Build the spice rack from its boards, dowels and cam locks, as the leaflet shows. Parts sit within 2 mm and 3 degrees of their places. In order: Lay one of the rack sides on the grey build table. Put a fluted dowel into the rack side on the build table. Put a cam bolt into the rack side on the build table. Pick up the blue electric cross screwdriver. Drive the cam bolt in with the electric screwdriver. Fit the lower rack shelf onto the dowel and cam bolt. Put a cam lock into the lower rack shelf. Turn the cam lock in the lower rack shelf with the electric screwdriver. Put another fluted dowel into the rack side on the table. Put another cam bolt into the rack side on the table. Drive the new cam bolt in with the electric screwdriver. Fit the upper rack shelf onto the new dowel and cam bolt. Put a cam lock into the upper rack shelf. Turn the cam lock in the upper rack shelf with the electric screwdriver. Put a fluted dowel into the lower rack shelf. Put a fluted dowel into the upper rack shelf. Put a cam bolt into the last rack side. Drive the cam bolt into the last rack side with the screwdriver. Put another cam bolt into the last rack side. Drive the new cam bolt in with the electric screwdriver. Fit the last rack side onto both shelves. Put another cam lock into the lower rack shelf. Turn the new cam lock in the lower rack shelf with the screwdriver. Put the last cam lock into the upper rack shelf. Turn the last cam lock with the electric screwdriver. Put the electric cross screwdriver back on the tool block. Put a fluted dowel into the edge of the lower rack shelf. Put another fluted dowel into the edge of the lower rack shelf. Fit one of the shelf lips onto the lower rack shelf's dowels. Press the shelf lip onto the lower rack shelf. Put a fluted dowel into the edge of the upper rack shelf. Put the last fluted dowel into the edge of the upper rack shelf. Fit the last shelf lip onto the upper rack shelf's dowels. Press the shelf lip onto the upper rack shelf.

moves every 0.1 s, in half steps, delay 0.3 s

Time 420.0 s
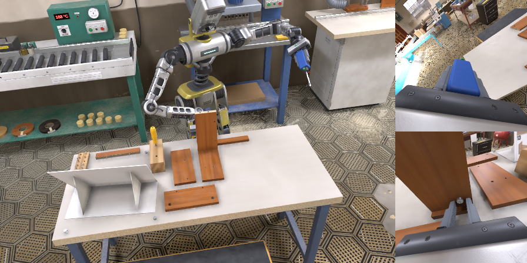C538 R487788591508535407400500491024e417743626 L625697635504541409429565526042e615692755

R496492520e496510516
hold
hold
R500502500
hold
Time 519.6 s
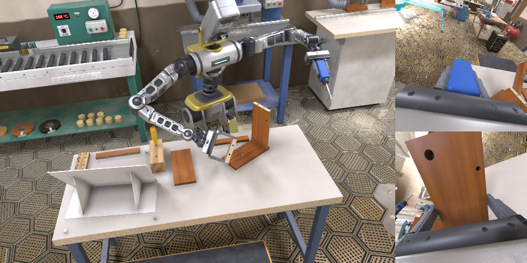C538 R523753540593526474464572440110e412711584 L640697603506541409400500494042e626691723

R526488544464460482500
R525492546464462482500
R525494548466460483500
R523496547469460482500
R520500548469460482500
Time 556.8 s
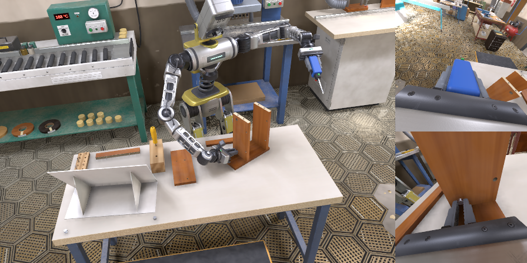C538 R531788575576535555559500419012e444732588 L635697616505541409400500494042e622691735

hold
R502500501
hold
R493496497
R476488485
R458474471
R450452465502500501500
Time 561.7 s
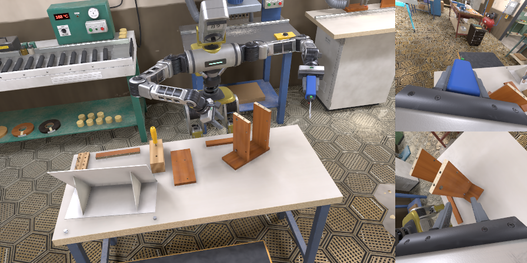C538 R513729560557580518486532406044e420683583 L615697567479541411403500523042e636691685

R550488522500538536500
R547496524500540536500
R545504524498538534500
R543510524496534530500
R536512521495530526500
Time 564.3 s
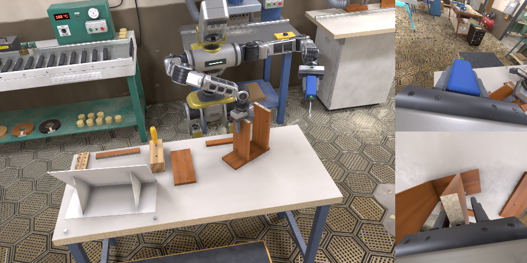C538 R538750571500600500419500442044e471671579 L615697567479541411403500523042e636691685

R500498498
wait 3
R500500500500500500460
R500500500500500500460
R500500500500500500467
hold
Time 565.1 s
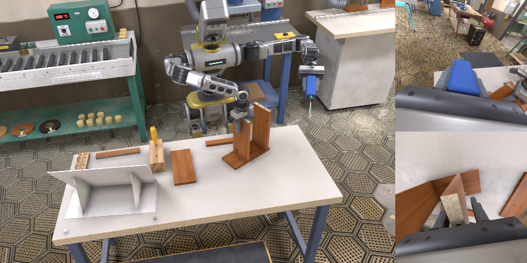C538 R538750571500600500419500442044e470671579 L615697567479541411403500523042e636691685

R500492502
R500478502
R500466500500492500500
R502460496502478498500
R501468494502462496500
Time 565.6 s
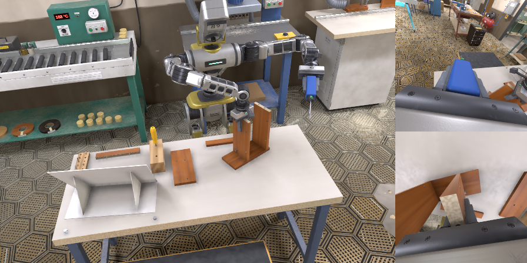C538 R538749571500600500418500442016e470671579 L615697567479541411403500523042e636691685

R497476490500452496500
R497486492502448496500
R501492494504446497500
R502494496502444496500
R500494498502444498500
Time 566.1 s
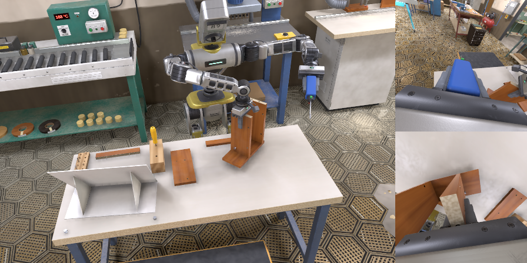C538 R538743569498600499442498419016e470669580 L615697567479541411403500523042e636691685

R502494502504446499500
R502494502504448499500
R501494504504446499500
R501494506506446499500
R501494508506446501500e502502500
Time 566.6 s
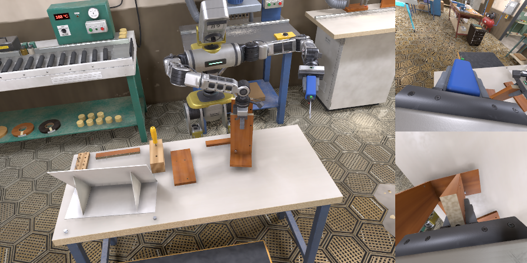C538 R538743568500600499492499400016e468672578 L615697567479541411403500523042e636691685

R501494508504446500500
R501494512502446500500
R498494514504446500500
R498494516504444502500
R496496516504444502500
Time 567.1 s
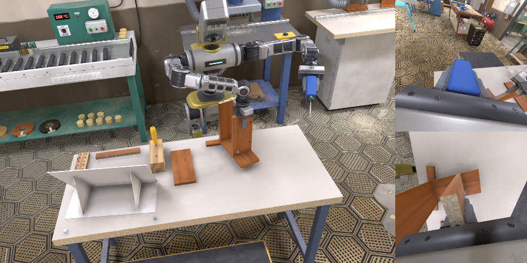C538 R539743569500600500540500408016e468674578 L615697567479541411403500523042e636691685

R496494518504446502500
R492494519504446502500
R489494521502446502500
R489494521501446504500
R489494521501444504500e494494501
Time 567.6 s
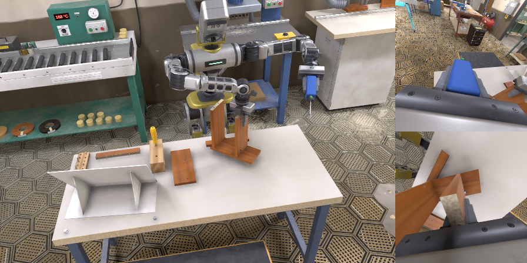C538 R538743573500600501582500443016e467676577 L615697567479541411403500523042e636691685

R487494523501444504500
R486502518500454504500
R488518513500468504500
R493526509501480504500
R498524504
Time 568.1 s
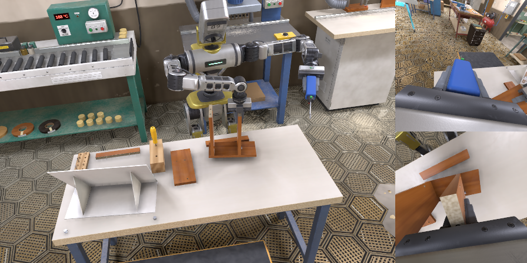C538 R535743579500600501600500499016e464677577 L615697567479541411403500523042e636691685

R498514502
R498502502498500504500
hold
hold
hold
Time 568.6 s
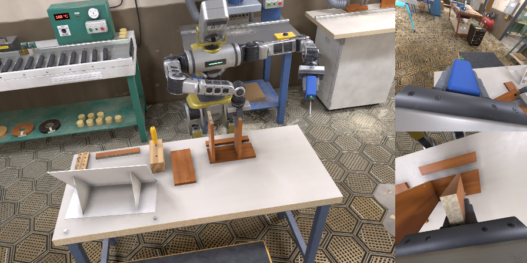C538 R534749580500600501599500511016e464681576 L615697567479541411403500523042e636691685

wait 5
R498496502
hold
hold
hold
L489516491504508500500
L477538477508518501500
L464560469510526503500
L456576468512534503500
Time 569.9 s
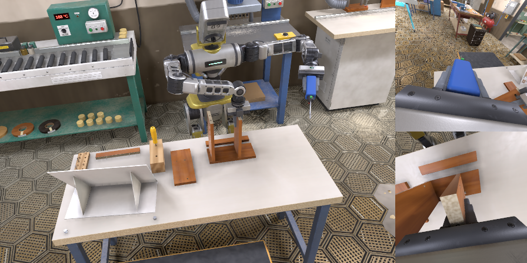C538 R534750580500600500599500512016e464680576 L615697567479541412403500523042e636691685

L451592472509540505500
L448602479505544507500
L448606494501544510500
L451606506499544512500
L456606517495542511500
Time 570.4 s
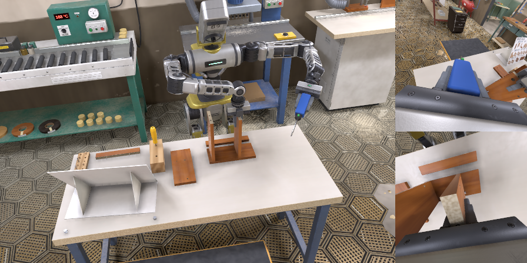C538 R534750580500600500599500512016e464680576 L603718558451548427415493552042e637694672

L456606527490542513500
L459604535486540516500e480558465
L461602541484538516500
L462598546484536516500
L462596550482532518500
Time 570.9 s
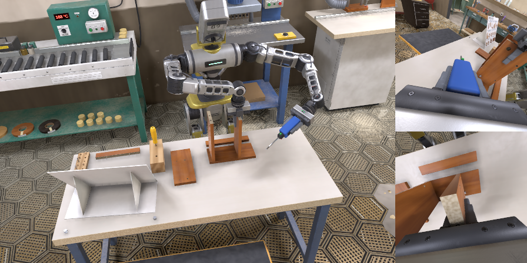C538 R534750580500600500599500512016e464680576 L590749562420537453445487583042e634707659

L466590550482528518500
L468580548484524516500
L473560539486518512500
L480542530489512509500
L490522515
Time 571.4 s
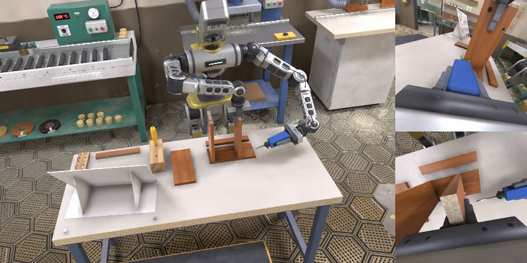C538 R534750580500600500599500512016e464680576 L580775575404516476475495597042e624727650

L495506505
L498498500500502500500
hold
L500498500
hold
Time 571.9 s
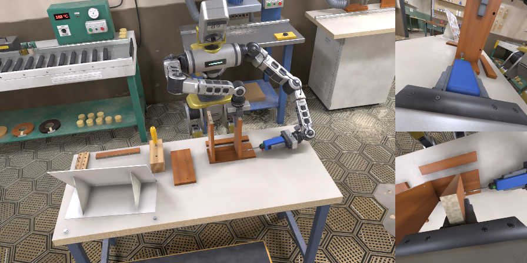C538 R534750580500600500599500512016e464680576 L577784580402509482482500598042e617735646

hold
R498502500 L488498501
R498508500 L478498499
R498514500 L478500499
R498520500 L482500498
R498524500 L488500499
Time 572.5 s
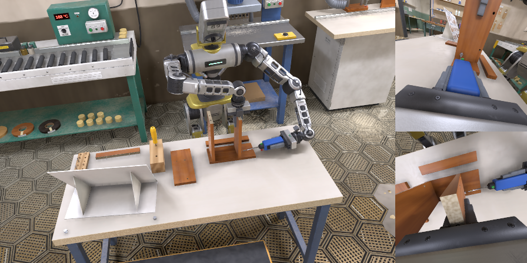C538 R534750580500600500599500512016e464680576 L576784580402509483483500599042e617735646

R498526500 L490500499
R498528500 L488500499
L484500496
L480500496
L476500497
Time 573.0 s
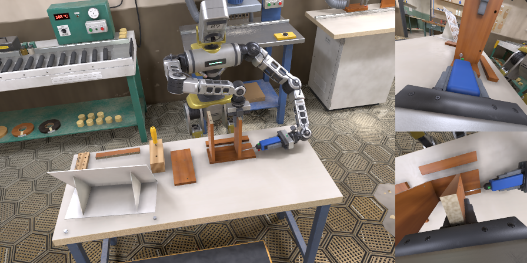C538 R534750580499600500599501511016e464681576 L572783580402509482482500598042e617735647

L474500497
L472500499
hold
hold
hold
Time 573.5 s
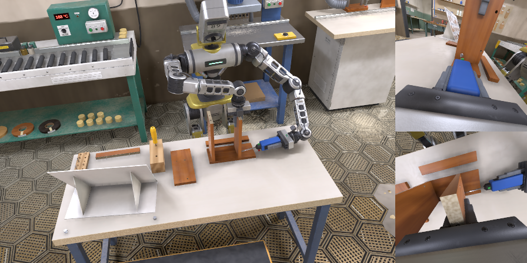C538 R534750580499600500599501511016e464681576 L572783580402510481481500598042e617735647

L474500499
hold
L474500499
L474502501
L474504501
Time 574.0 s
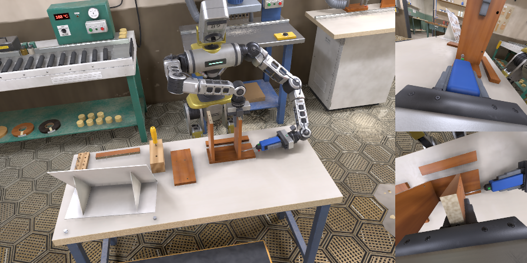C538 R534750580499600500599501511016e464681576 L572783579403509480480501598042e618735648

L477506505
L477506505
L477504507
hold
L477502507
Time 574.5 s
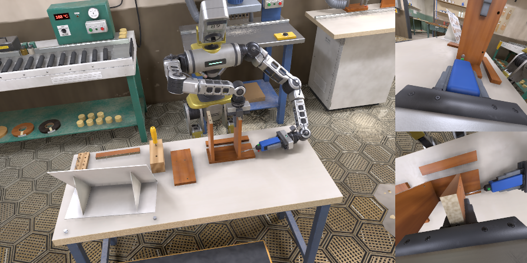C538 R534750580499600500599501510016e464681576 L571783579403509479479501598042e617736648

L477500507
L477500505
hold
L477500503
R500526500 L479500503
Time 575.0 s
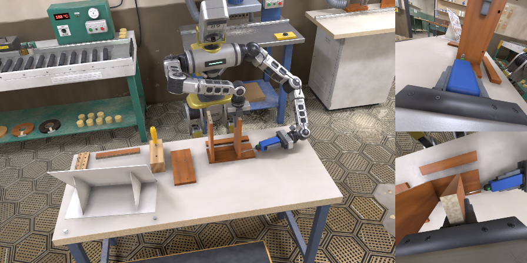C538 R534750580499600500599501510016e464681576 L571783579403510478478501598042e618735648

R500522500 L487498504
R500516500 L497498506
R500510500 L513496506
R500504500 L531496510
R500500500 L546498506
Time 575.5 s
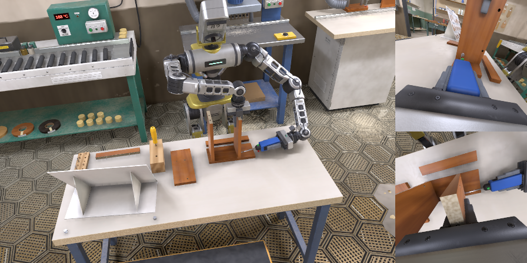C538 R534750580499600500599501510016e464681576 L571784579403511480480500598042e618735648

R500498500 L548500504
L530498504
hold
hold
L500500500
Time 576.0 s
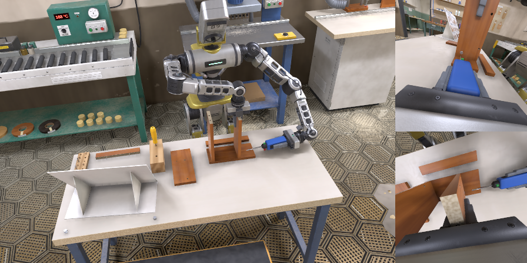C538 R534750580500600500599500511016e464681576 L581784581402509483483500599042e616735645

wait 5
L500502500
hold
hold
hold
R500504502 L486498498
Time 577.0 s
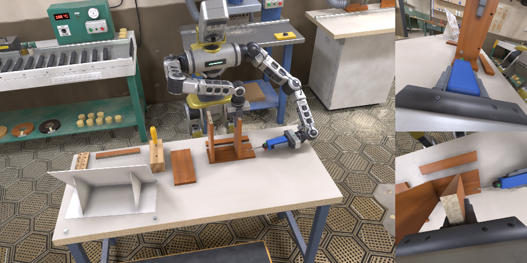C538 R534750580499600500599500511016e464681576 L581784581402509483483500599042e616735645

R500510502 L470496496e506494503
R500516502 L466498496
R500522502 L470498494
R500526502 L476500497
R500528502 L482500496
L490500497
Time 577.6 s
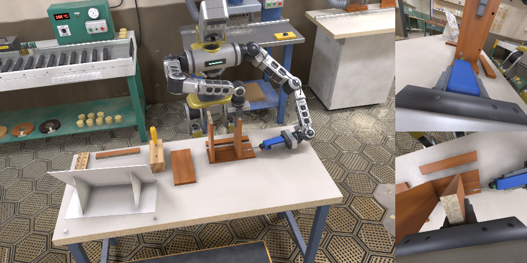C538 R534750580499600500599501511016e464681576 L576783580402509483483500599042e617734645

L492500497
L490500497
L486500496
L482500496
L478500497
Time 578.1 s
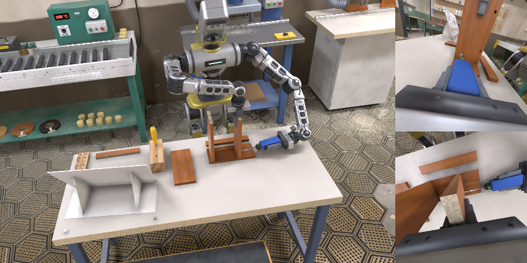C538 R534750580499600500599501511016e464681576 L572783580402509483483500599042e617735646

L476500497
L474500499
hold
L474498501
L474498501
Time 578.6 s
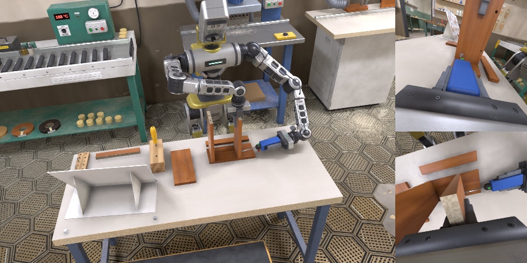C538 R534750580499600500599501511016e464681576 L572783580402510481481500598042e617735647

L474498499
L474500499
L474500497
L474504499
L476506501
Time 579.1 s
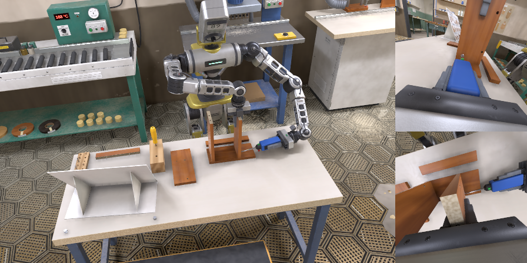C538 R534750580499600500599501511016e464681576 L572783579403510480480500598042e618734648

L475508505
hold
L475506507
L477504509
L477500509
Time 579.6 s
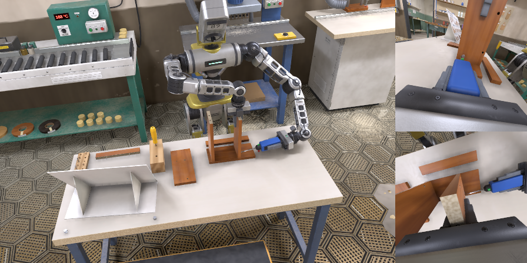C538 R534750580499600500599501511016e464681576 L571783579403509479479501598042e617735647

L477498507
L477498505
L477498503
hold
L479500503
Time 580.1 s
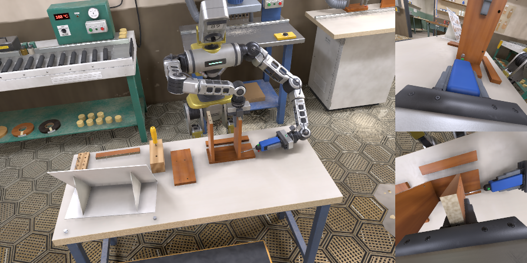C538 R534750580499600500599501511016e464681576 L571783579403510479479501598042e618735648

R500524502 L485500504
R500518502 L495498505
R500512502 L511498507
R500506502 L529498510
R500502502 L546498506
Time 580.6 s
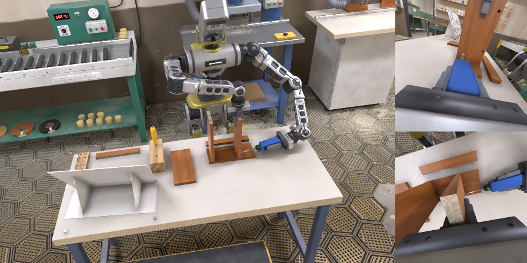C538 R534750580499600500599501511016e464681576 L571784579403510480479500598042e618735647

R500500502 L548498504
L530498504
L510500503
hold
hold
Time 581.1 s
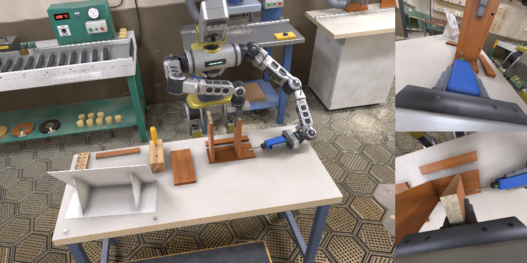C538 R534750580499600500599501511016e464681576 L578783581402509483483500599042e616735645

L500500500
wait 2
R500506502 L478498499
R500512502 L456498497
R500518502 L456498495
R500524502 L468498496
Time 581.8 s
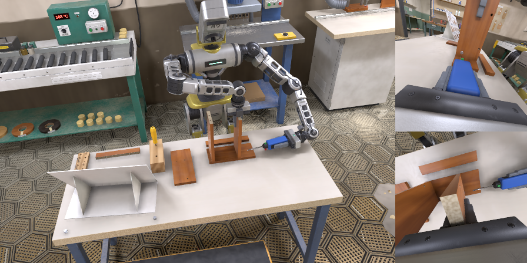C538 R534750580499600500599501511016e464681576 L580783581402509483483500599042e616735645

R500528502 L482500498
R498530502 L492500499
L490500497
L486500496
L484500498
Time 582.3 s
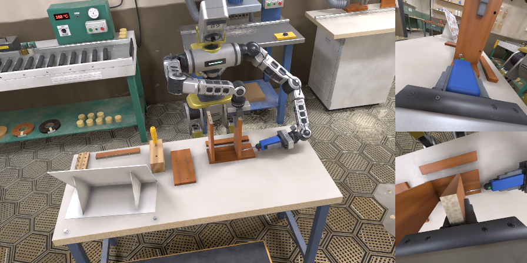C538 R534750580499600500599501511016e464681576 L572783580402509483483500598042e617735647

L480500498
L478502497
L480500498
L480500500
L480498500
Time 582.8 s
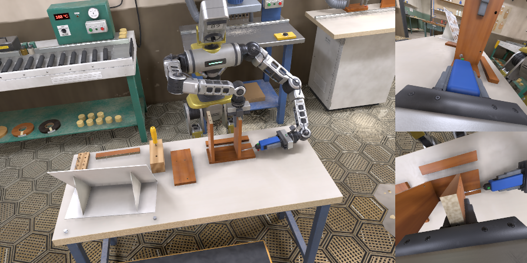C538 R534750580499600500599501511016e464681576 L571783580402509482482500598042e617735647

L480498498
L480496496
L481498494
L481500492
hold
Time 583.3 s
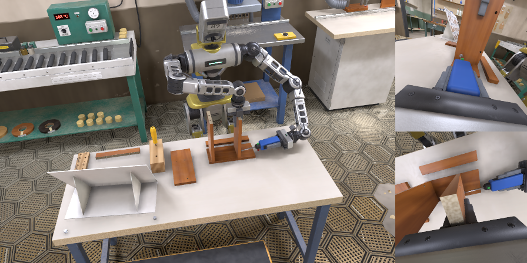C538 R534750580499600500599501511016e464681576 L571783580402510482481500598042e618735648

L481504494
L480504496
L480504498
L480504500e502496500
L480502502
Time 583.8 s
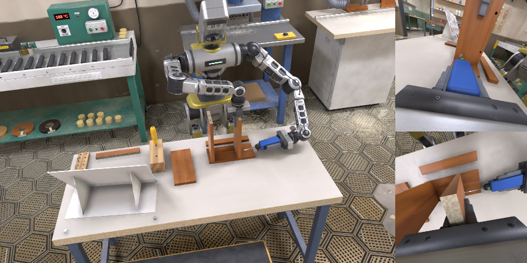C538 R534750580499600500599501511016e464681576 L571783580402509483483499598042e617735646

L480500500
L480498500
L480498498
L480498496
L480500496
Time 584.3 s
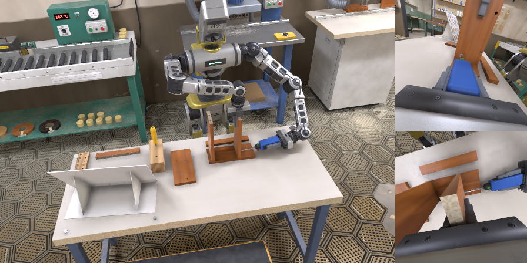C538 R534750580499600500599501511016e464681576 L571783580402509481481499598042e618734647

L482502496
R500526502 L488502499
R500520502 L500500500
R500514502 L516500502
R500508502 L532500504
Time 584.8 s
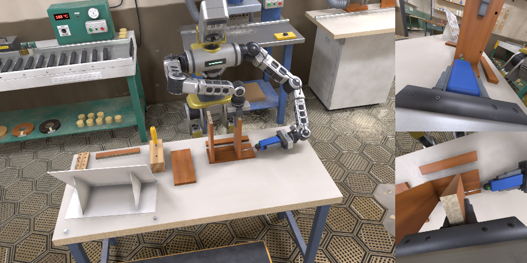C538 R534750580499600500599501511016e464681576 L571783580402509482482499598042e618734647

R500504502 L546500504
R500502502 L548498504
L530498504
hold
hold
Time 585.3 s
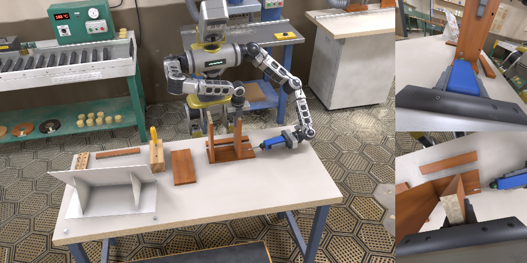C538 R534750580500600500599500511016e464681576 L577783581402509483483500599042e617734646

hold
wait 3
L522494499
L543482495502498498500
L549456480509490493500
L546430467514480488500
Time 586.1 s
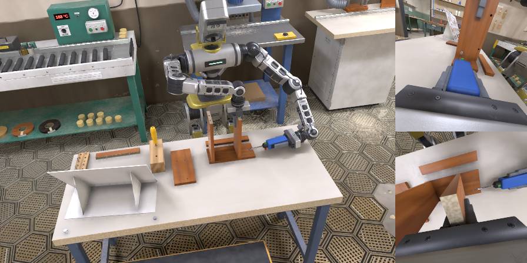C538 R534750580500600500599500511016e464681576 L581783581402509483483500599042e617734645

L543410461516474486500
L539398461518470484500
L533390462516468482500e548416552
R498500500 L531388463516466484500e536420551
R491500493 L530388467514462484500e526430548
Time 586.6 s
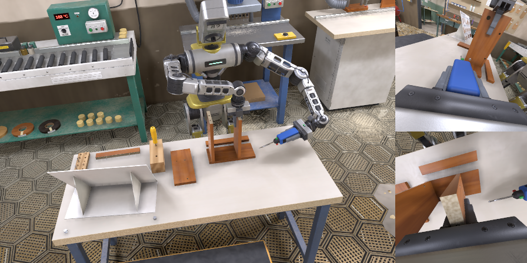C538 R534750580500600500599500511016e464681576 L594766573407522469467491594042e626723651

R482500486 L530388469512460483500e519438543
R465502472 L529386473510460485500e513446540
R454502462500500504500 L527386477508458487500e509452537
R452502462 L528390485503454488500
R458500467e462498499 L529394496497454492500
